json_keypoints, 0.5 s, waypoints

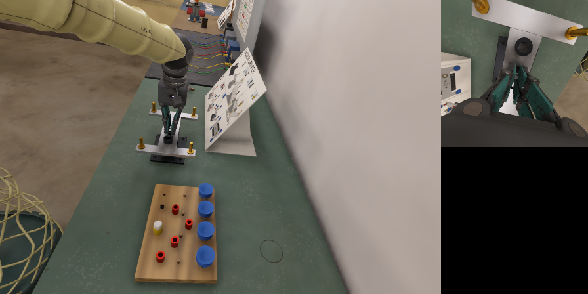R 762 34 958, -2 1 -100, -99 14 2, 8. Camera 762 -584 1390, 21 75 -62, 98 -13 17
{"arm": {"points": [764.5, 33.3, 1078.3, 775.7, 32.0, 958.1, 748.4, 35.9, 958.7]}}

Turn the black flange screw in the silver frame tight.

{"arm": {"points": [776.8, 21.8, 1077.9, 777.7, 11.7, 957.9, 772.9, 31.2, 957.9]}}
